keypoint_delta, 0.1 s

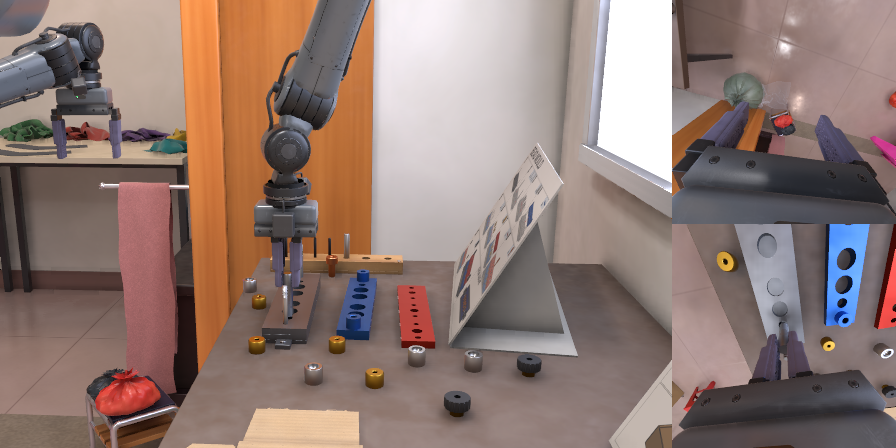R -77 371 1097, 0 100 0, 100 0 -6, 15. L -481 217 1406, 0 100 0, -100 0 -5, 94. Base. Camera 466, 0 25 97, 100 0 0

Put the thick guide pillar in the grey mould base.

R500502502514500500485500501 L500500500 B500500500
